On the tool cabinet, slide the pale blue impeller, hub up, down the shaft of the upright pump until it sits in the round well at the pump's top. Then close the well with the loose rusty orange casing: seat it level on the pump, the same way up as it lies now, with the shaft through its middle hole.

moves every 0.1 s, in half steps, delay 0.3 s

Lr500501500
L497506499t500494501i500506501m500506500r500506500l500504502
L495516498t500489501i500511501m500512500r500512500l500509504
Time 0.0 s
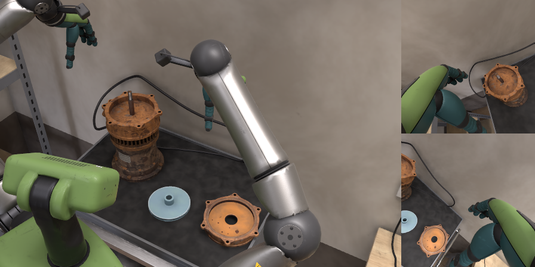C541 R510661448500600499532501595096t515488623i521606624m504606625r487607622l472604602e540659364 L424658504501600500468500405096t515512623i521394624m504394625r487393622l472396602e348654456

L490534498498500501500t500488501i500512501m500512500r500512500
L485556496495500503500t500487500i500512500m500512500r500512500
L480576494492498502500t500488500i500511500m500512500r500512500l501505503
L474590492490498502500t500488500i500511500m500512500r500512500l501509503
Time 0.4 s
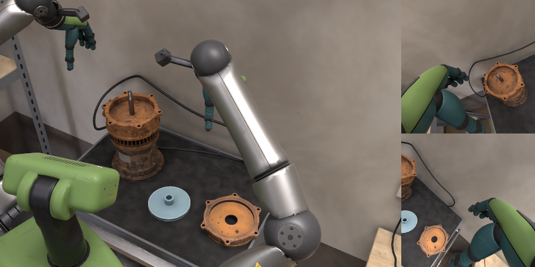C541 R510661448500600499532501595096t515488623i521606624m504606625r487607622l472604602e540659364 L423660504501600500468500405086t515504624i521403626m504402625r487402622l472402605e347655456

L472598493488498503500t500494500i500502500m500502500r500506500l501510503
L472600493485498505500t501480498i500509499m500504499r500504500l500509501
L472600493484498508500t500498500i500503500m500503500
L471600494484498508500t501488498i500509499m500507499e476572520
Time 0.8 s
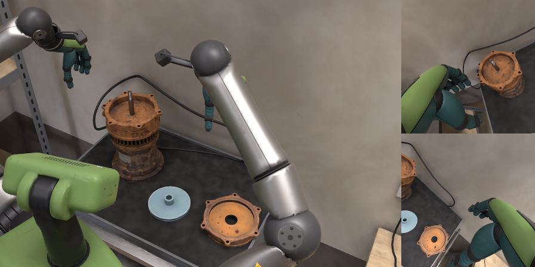C541 R510661448500600499532501595096t515488623i521606624m504606625r487607622l472604602e540659364 L418678502499600493468493405058t515489624i521417626m504417625r488417622l473411609e340666460

L472598493483498506500t499508500i500498500m500502500e473552499
L476600491483498506500i500498500e474544492
L483602488483498506500t499508501e480544494
L492602484483498506500e483530493
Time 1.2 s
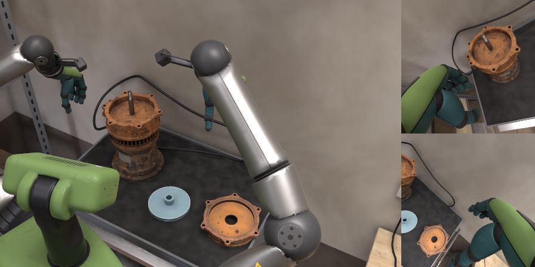C541 R510661449500600499532501595096t515488623i521606624m504606625r487607622l472604602e540659364 L412700500495598481470481407042t516479624i521423625m504421625r488419622l473417609e334682466

L504600476487498506500
L518594469491498504500
L534586464492498502500
L549580459495498503500
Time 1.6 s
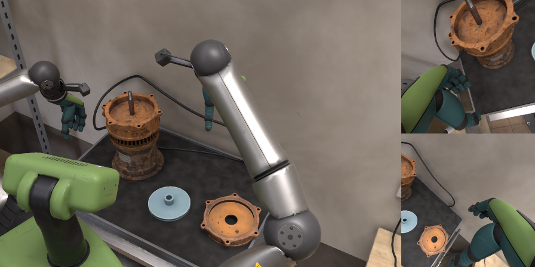C541 R510661449500600499532501595096t515488623i521606624m504606625r487607622l472604602e540659364 L410723496491595469472467410051t515487624i521420625m504420625r488419622l472417609e329691464

L558568455500498500500e541574571
L564558454504498498500
L569548458505496497500e591650594
L579548460508496498500e616642586
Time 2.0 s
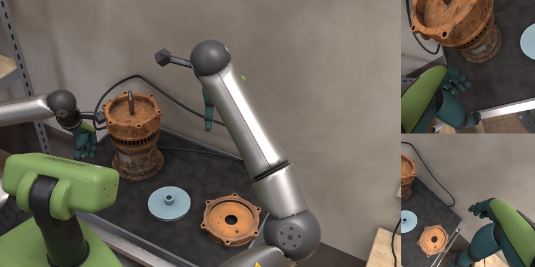C541 R510661448500600499532501595096t515488623i521606624m504606625r487607622l472604602e540659364 L419741487489593464474463411052t515487624i521420625m504420625r488419622l472417609e331695469

L587542469513498496500e624596569
L593540478518500496500e619556554
L592538489518500496500e609526543
L590534499520500495500e598508533
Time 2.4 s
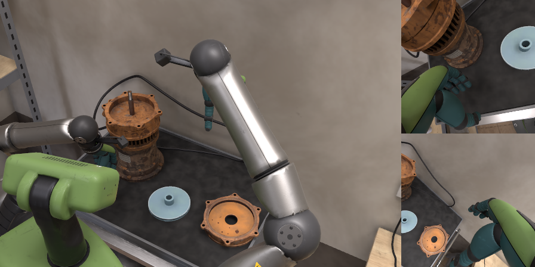C541 R510661449500600499532501595096t515488623i521606624m504606625r487607622l472604602e540659364 L435752479492595470475469408052t515487624i521420625m504420625r488419622l472417609e349724488

L589534506520500495500e590494526
L586530512520500495500e579484522
L584528518517500494500e575476518
L575526518515500495500e563478512
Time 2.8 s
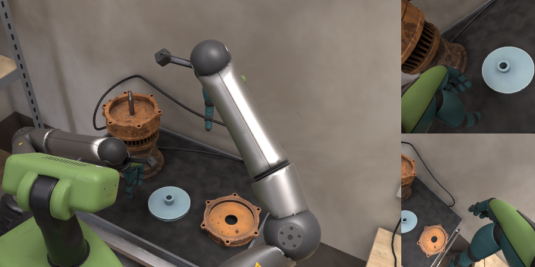C541 R510661448500600499532501595096t515488623i521606624m504606625r487607622l472604602e540659364 L455760477495599484474483405052t515487624i521420625m504420625r488419622l472417609e374732498

L558520515513500496500e552492506
L538514511507500497500e534502502
L520508506504500498500
hold
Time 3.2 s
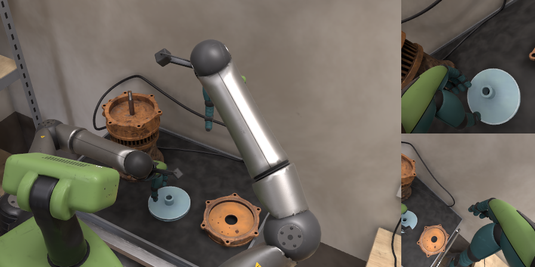C541 R510661448500600499532501595096t515488623i521606624m504606625r487607622l472604602e540659364 L473765481499600497474497404052t515487624i521420625m504420625r488419622l472417609e391727502

L502500499
hold
hold
L504510498t500498500r500503500l500503500
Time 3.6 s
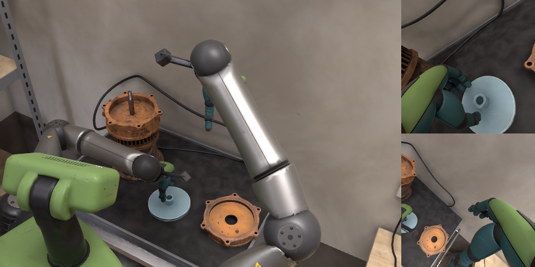C541 R510661448500600499532501595096t515488623i521606624m504606625r487607622l472604602e540659364 L477767482500600500474500403052t515487624i521420625m504420625r488419622l472417609e397728502

L505520497t501492499i500504500m500501500
L505534497t500497500i500502500r500502500
L505542497t500495500i500502500r500505500l500504500
L504538498t501489499i500506500m500504500r500505500l500505500
L500526500t500497500i500505500
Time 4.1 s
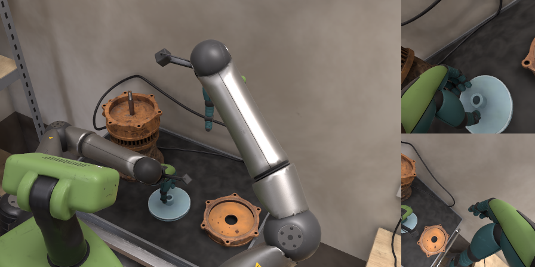C541 R510661448500600499532501595096t515488623i521606624m504606625r487607622l472604602e540659364 L478770482500600500474500403046t515483624i521422625m504421625r488422622l472420609e397729502

L497514499m500504500r500502500
Lt499502500m500499500r500502500l500502500
Lt500491498i500505499m500501500r500501500l500501500
Lt501485497i500507499m500502500r500503500l500503500
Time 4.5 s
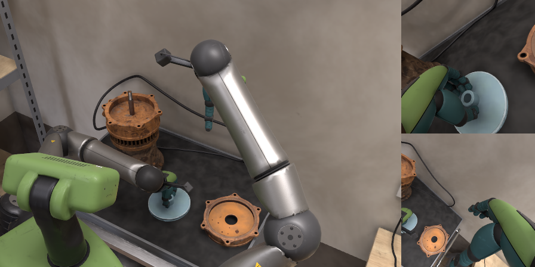C541 R510661448500600499532501595096t515488623i521606624m504606625r487607622l472604602e540659364 L479776482500600500474500403036t516476624i521427625m504424625r488426622l472425609e397733501

Lt502480495i500511498m500505499
L500504500t502480494i500510498m500505499
Lt502481494i499511497m500506499r500501500l500501500
Li499513497r500503500l500503500
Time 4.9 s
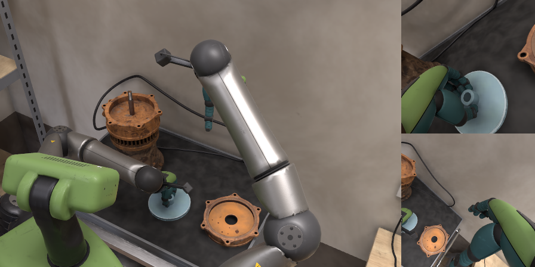C541 R510661448500600499532501595096t515488623i521606624m504606625r487607622l472604602e540659364 L479777482500600500474500403028t515471623i521431624m504426625r488429622l472427609e397733501

Li499514497m500504500r500504500l500504500
Lt503482494i499515497
L498502501t503481494r500502500l500502500
L498494501i499516496m500503499r500502500l500502500
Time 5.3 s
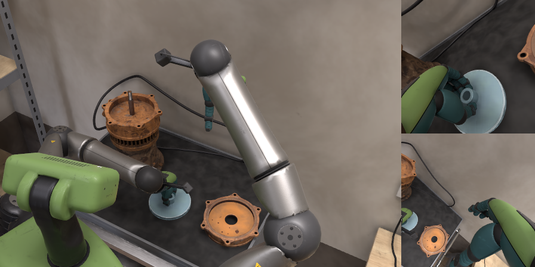C541 R510661448500600499532501595096t515488623i521606624m504606625r487607622l472604602e540659364 L479777482500600501474501403022t515468623i521430625m504431624r488431622l472429609e397733501

L499480498t503480493m500504499r500502500
L500454500t503480493i500518496r500502500l500502500
L502428499e506450508
L501408502e506414513
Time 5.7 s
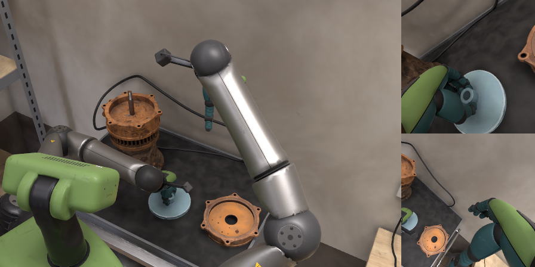C541 R510661448500600499532501595096t515488623i521606624m504606625r487607622l472604602e540659364 L478776482500600500474500403022t515468623i521430625m504432624r488435622l472433609e397733501

L499398503500500500500t504480493i498520494m500504499r500501500l501501500e502394508
L500392504e494390501
L498392505e488392494
L496392506e482394486
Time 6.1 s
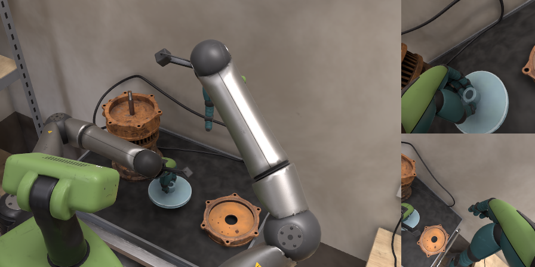C541 R510661448500600499532501595096t515488623i521606624m504606625r487607622l472604602e540659364 L478759482500600500474500403020t514467623i522430626m504434624r488436622l472434609e399722503

L496392506497502499500t505479492m501500500r500501500l500501500e477396480
L496392506e477410475
L497392508e481420474
L495392509e484422470
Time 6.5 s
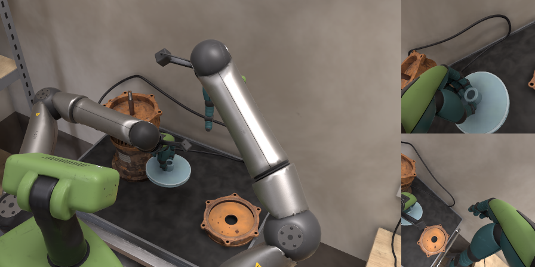C541 R510661448500600499532501595096t515488623i521606624m504606625r487607622l472604602e540659364 L478735483500600500474500403019t514467623i521430626m504436624r488437622l473435609e397698502

L494394510e482434471
L486398522e475444470
L476408538e464460475
L460434561e455490488
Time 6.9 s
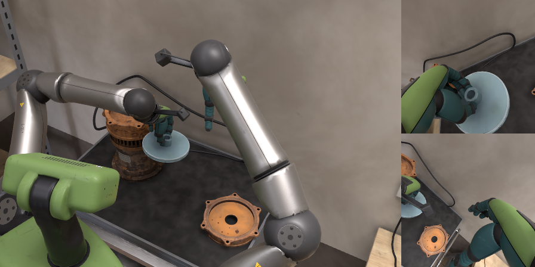C541 R510661448500600499532501595096t515488623i521606624m504606625r487607622l472604602e540659364 L476712485500600499474499403019t515467623i521430626m505435624r488438622l473436609e392680496

L448460578502500499500e446516499
L444484587e444532504
L442500587t504480493i500521493m499500500e444540504
L440508588e448540503
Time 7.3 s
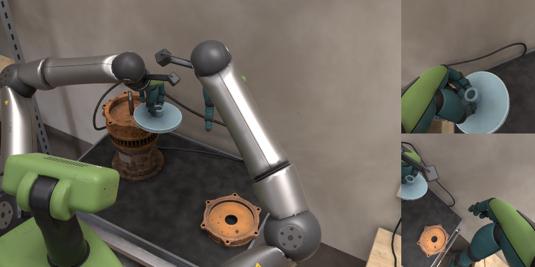C541 R510661448500600499532501595096t515488623i521606624m504606625r487607622l472604602e540659364 L470694495500600499474499403019t515467623i521430626m505435624r488438622l473436609e384672491

L442508587e453538500
L447508579i498520494m500502499e462532500
L458508565e472524498
L471504545
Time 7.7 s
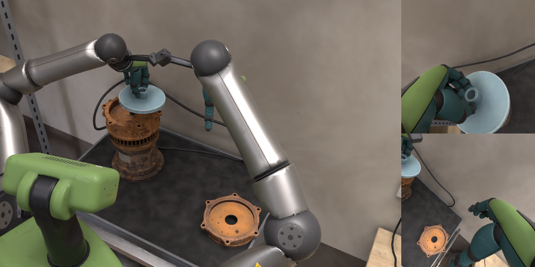C541 R510661448500600499532501595096t515488623i521606624m504606625r487607622l472604602e540659364 L457694515500600500474500404019t515467623i522430626m504435624r488438622l473436609e372679492

L482500526
L492500511
L499500503
hold
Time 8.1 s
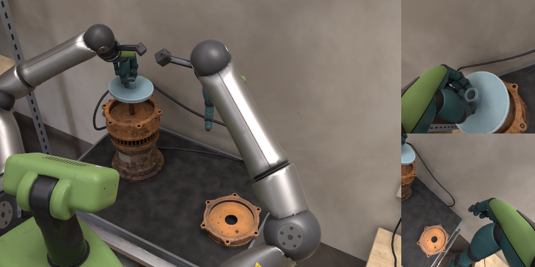C541 R510661449500600499532501595096t515488623i521606624m504606625r487607622l472604602e540659364 L449695527500600499474500404019t515467623i521430626m504436623r488438622l473436609e366685492

hold
L494500496503500492500t506479493
L490502494503500483500
L488508494501498484500
L494518496502498490500
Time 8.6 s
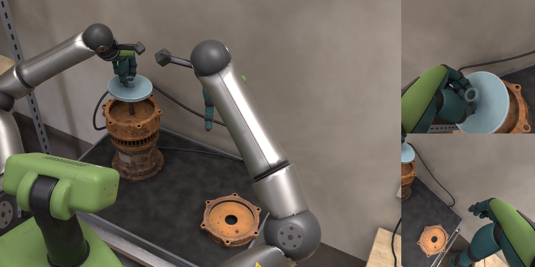C541 R510661448500600499532501595096t515488623i521606624m504606625r487607622l472604602e540659364 L448695528500600500474500403019t515467623i521430626m504436623r488438622l473436609e365686492

L497524499500500496500
L498528501
L500530500t503480492
L500530500
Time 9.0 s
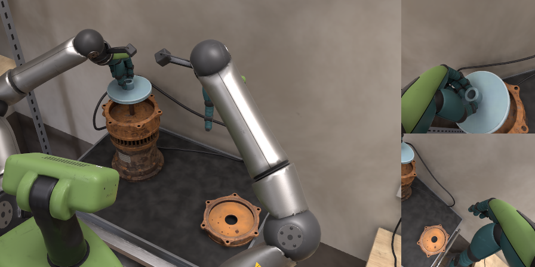C541 R510661448500600499532501595096t515488623i521606624m504606625r487607622l472604602e540659364 L447697527511599502475505403019t517467624i521430626m504437623r488438622l473436609e359691490

L500532500
L500536500
L500540500
L499546498
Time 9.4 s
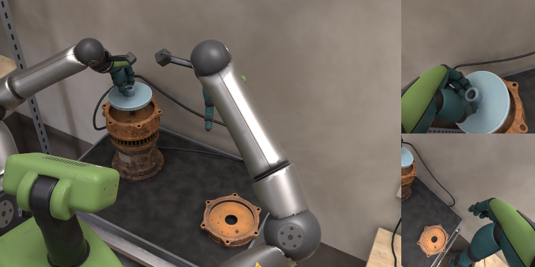C541 R510661448500600499532501595096t515488623i521606624m504606625r487607622l472604602e540659364 L447704527511599501474504403019t517467624i521430626m504437623r488438622l473436609e357694490

L500544500
L500538500
L500526500
L499518498
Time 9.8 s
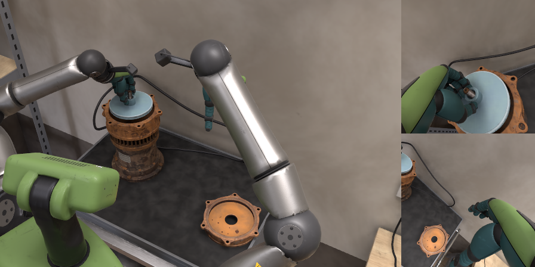C541 R510661448500600499532501595096t515488623i521606624m504606625r487607622l472604602e540659364 L447713527511599501474504403019t516467623i521430626m504437623r488438622l473436609e355698490

L500510500t502480493
hold
L500500500
hold
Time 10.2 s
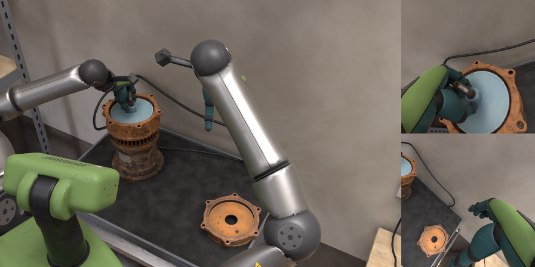C541 R510661448500600499532501595096t515488623i521606624m504606625r487607622l472604602e540659364 L447719527511599501474504404019t516467623i521430626m504437623r488438622l473436609e354700490

Lt502485495i499516496
Lt501495499i500506499
Lt500501500i500499500m500499500r500499500l500499500
Lt500501500i500499500m500498500r500498500l500498500
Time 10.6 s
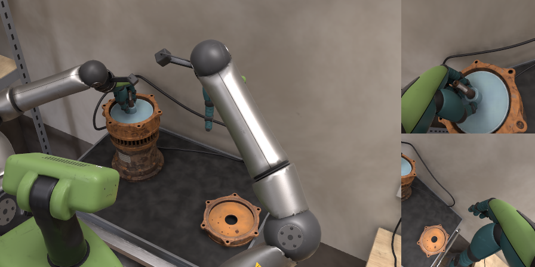C541 R510661448500600499532501595096t515488623i521606624m504606625r487607622l472604602e540659364 L447720527511599501474504403019t516467624i521430626m504437623r488438622l473436609e354700490

Lt500502500i500498500m500497500r500497500l500497500
Lt500502500i500498500m500497500r500497500l500497500
Lt500508500i500495500m500494501r500493500l500493500
Lt500508500i500497499r500492500l500492500
Li500501499m500496501
Lt500503500m500498501
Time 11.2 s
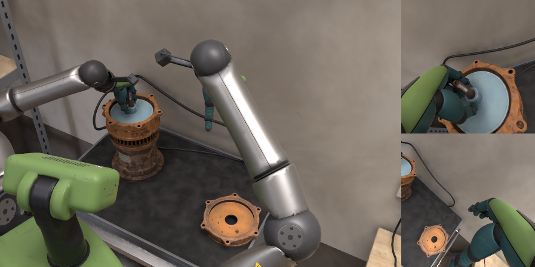C541 R510661448500600499532501595096t515488623i521606624m504606625r487607622l472604602e540659364 L447720527511599501474504403025t515470624i521427626m504434623r488435622l473433609e354700490

Lm500498501
hold
Lt500501501
hold
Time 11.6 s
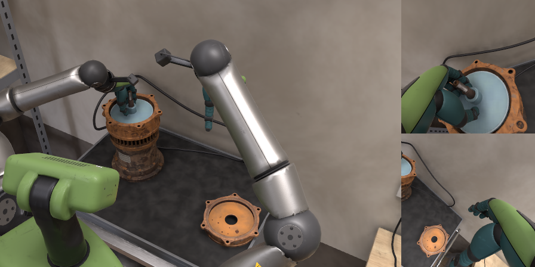C541 R510661448500600499532501595096t515488623i521606624m504606625r487607622l472604602e540659364 L447720527511599501474504403036t515478624i521426625m504428624r488427622l473425609e354700490

hold
R504508500502498499500t500505501i500495501m500494500r500495500l500496502 L500490500
R513520498503496501500t500511501i500489501m500489500r500489500l500492504 L500476500t500503499i500498500m500497500r500497500l500497500e504486498
R522534496506492504500t500511501i500488501m500488500r500488500l500492504 L500452500t500508499i500492500m500492500r500491500l500493500e509476500
R531550494511486504500t500512500i500488500m500488500r500488500 L502432499t500513500i500487500m500487501r500486500l500486500
R540562492514480502500t500512500i500489500m500488500r500488500l501494503 L508414494t500517500i500484500m500483500r500484500l500486499
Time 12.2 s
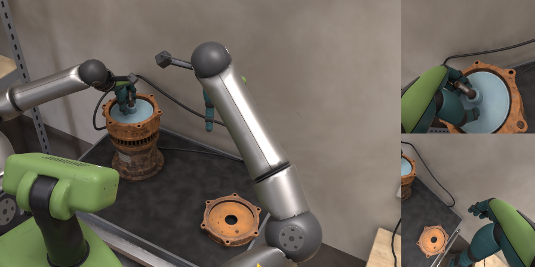C541 R511662448500600500531500595096t515491624i521602625m504603625r488604622l472602604e541660364 L447718527511599501474504403037t515479625i521427625m504427625r488427622l473425609e354700490

R547570491515476504500t500512500i500489500m500488500r500488500l501490503 L515410484499500498500t500518500i500483500m500482500r500483500l500487497
R545572492518476505500t500513500i500489500m500488500r500488500l500486502 L536444459498498496500t500518499i500484500m500482500r500484500l500488495
R543572493519474507500t500511500i500489500m500488500r500488500l500486501 L558486435t500515499i500489500m500485500r500486500l500487494e537462507
R543568493519474507500t500503500i500498500m500499500r500495500l500493500 L569512425498498496500i500492499r500491500e538466506
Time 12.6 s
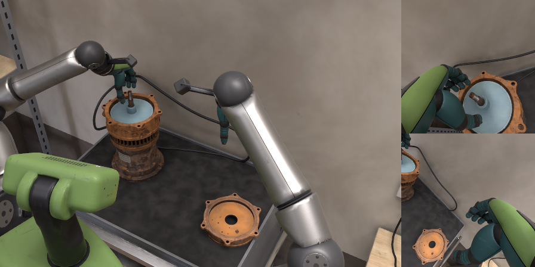C541 R518674447498600508519492598066t515506624i521586626m504587625r488587622l472593608e551671358 L448702526512599501474504403068t515494624i521411626m504411625r488411622l472410609e357694490

R543566493519474507500t501517497i500491499m500496499r500496500l500495500 L569520423497496495500e544470508
R541564494518474505500t500501500i500497500m500497500r500498500 L568524423497496495500e551472509
R541562494518474505500t500501500i500498500m500499500 L568524423497496495500e554470507
R539562493519474507500t501512497i500492498m500494499 L569524423495496494500e563470506
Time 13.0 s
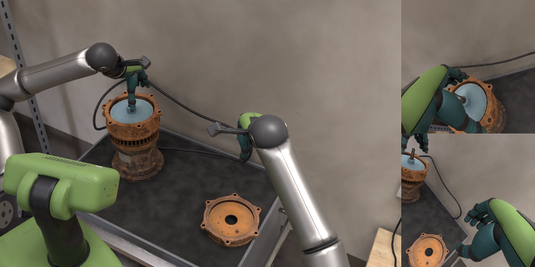C541 R527689446490597521501479598046t515517624i521577626m504577625r488576622l473579609e561690347 L460699512514599500476504403096t515512623i521396625m504394625r487394622l473397603e365686492

R539562493519474507500t500499500i500501500m500499500 L569524423495496494500e568470503
R539560494518474505500i500502500 L568524423497496493500e572470501
R539562494518474505500t499491502i500505501 L568526423497496493500e576472497
R539564494520474504500 L566534424496498495500e581476497
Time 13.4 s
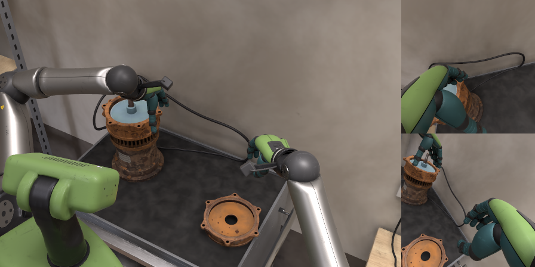C541 R536703445481593532483465592028t516528623i521569624m504573625r488574622l472576609e565707337 L475705495519598499480502402096t515512623i521394624m504393625r487393622l473397603e378679493

R539564494520474504500 L562544431496498495500e580484495
R536568496518474505500 L559558438497496493500
R533570495518474505500 L551568449497496493500
R530576497518472505500e487558510 L541580461497496495500
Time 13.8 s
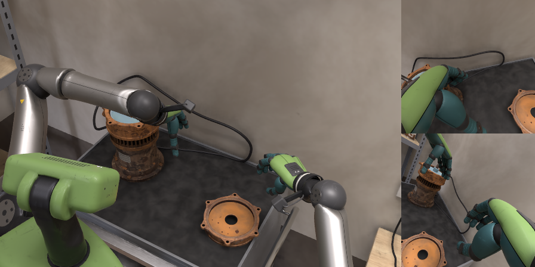C541 R544716444470587540467451581038t515520624i521573625m504573625r488574622l472576609e565722332 L490712478523597497483501402096t515512623i521394624m504393625r487393622l473397603e394673493

R523580498518472505500e486554518 L534588473497496495500
R517586499518474505500e483556521 L525592483496498495500
R509590500515476504500e481554525 L518592491496498497500
R499590503514480502500e481550525 L513594496498498496500
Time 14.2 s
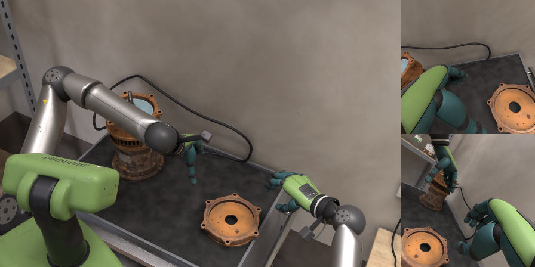C541 R550731443458579545454439565039t515520624i521573625m504573625r488574622l472576609e562736333 L500728468528596496486500401096t515512623i521394624m504393625r487393622l473397603e411674493

R493586503512484503500e482544522 L512594497
R487574504505490502500e484534512 L510584498
R484564503e487526504 L510574498
R486544502 L508552498
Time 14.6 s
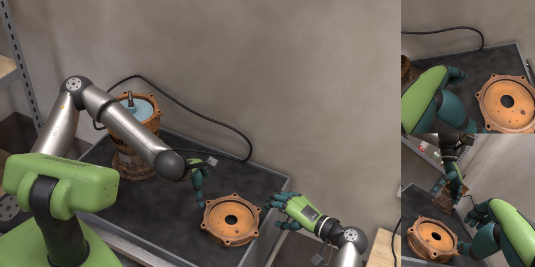C541 R551751443448572546447430548039t515520624i521573625m504573625r488574622l472576609e558748337 L505749466530595494487498401096t515512623i521394624m504393625r487393622l473397603e420683495

R490528502 L504532498
R494512501 L502514499
hold
R502500499
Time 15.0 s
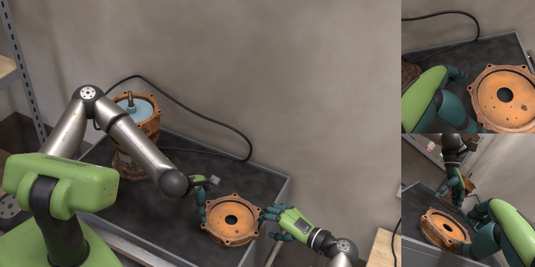C541 R548763444446571546446429545039t515520624i521573625m504573625r488574622l472576609e555754339 L507763465530595494487498401096t515512623i521394624m504393625r487393622l473397603e426691496

hold
hold
hold
hold
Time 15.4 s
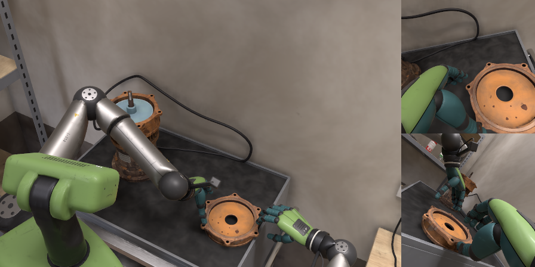C541 R548764444446571546446429546039t515520624i521573625m504573625r488574622l472576609e555755339 L507764465530595494487498401096t515512623i521394624m504393625r487393622l473397603e427692496

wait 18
Lt500502500i500497499
Lt500509496i500489494m500493496r500496498l499498499
Lt500517491i500483490m500485491r500488493l499493496
Lt500519487i500483488m500483488r500485490l498487490
Lt502515488i500485488m500484488r500484488l499485487
Lt502509492m500489491r500490492l498485485
Lt501504496r500492493
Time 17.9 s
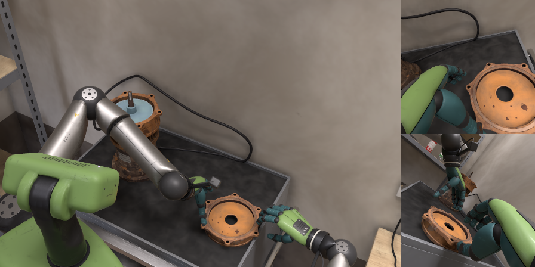C541 R548763444446571546446429546039t515520624i521573625m504573625r488574622l472576609e555755339 L507764465530595494487498401096t515521619i521385619m504387622r487389620l472395602e427692496

Lt497501498r500494495
Lt498499501i500503503m501502502r500502502l501503503
L501506502t499493506i500509507m501508507r500508507l501505506
L499516503t500488509i500510507m500512509r500511509l501505505
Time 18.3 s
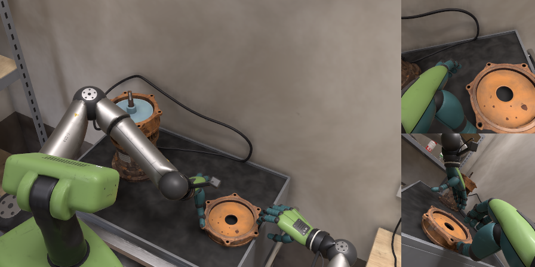C541 R548763444446571546446429546039t515520624i521573625m504573625r488574622l472576609e555755339 L507764465530595494487498401096t517536608i521371608m503371610r487374609l471381590e427692496

L498530501500498500500t501492506i500505503m500503501r500505504l500501500
L497540499t500502498i500501501m500501501l500501501e513518500
L502542499t500501499i500503503m500503502r500501501e514518498
L504538500m500504504e515520499
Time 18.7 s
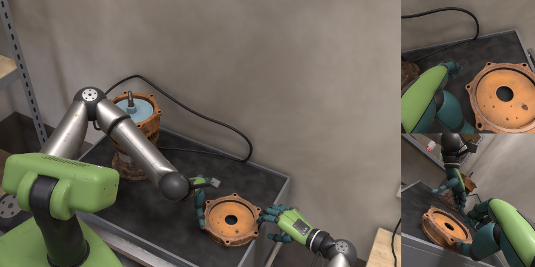C541 R548763444446571546446429546039t515520624i521573625m504573625r488574622l472576609e555755339 L507765466530595494487498401096t515530612i521378613m504377615r487378612l472384593e427693496

L508528498
L512516497t500498502m500501501r500501500
L510506498
Lt500498501
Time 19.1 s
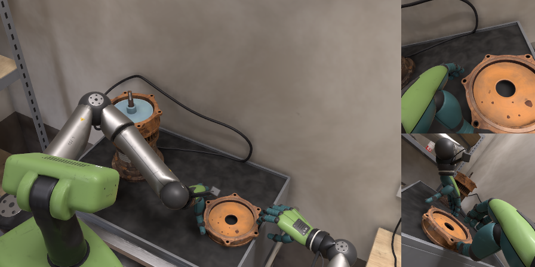C541 R548763444446571545446429546039t515520624i521573625m504573625r488574622l472576609e555755339 L507774466530595494488498401096t515529613i521381616m504381617r487380614l472385594e430698496

L500500500t500497501
Lt500490504i500509504m500506502r500505504l500505504
Lt500501500i500502501m500502501r500503502l500501501
Lt500498502i500506504m500506504r500505504l500505504
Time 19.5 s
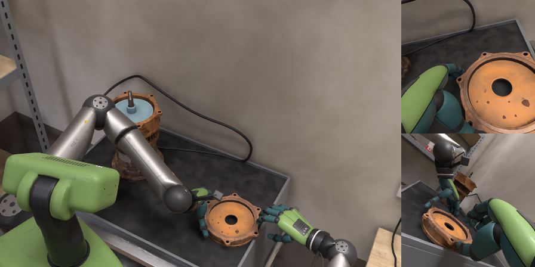C541 R548763444446571545446429546039t515520624i521573625m504573625r488574622l472576609e555755339 L509776465530595494488498401096t515526615i521382617m504381618r488381614l472385594e432699495

Lt500493505i500508505m500509506r500509505l500508506
Lt500490506i500511506m500511505r500512504l500510507
Lt500491505i500513504m500512503r500514503
Lt500493503i499501500m500505501r500504501l500504502
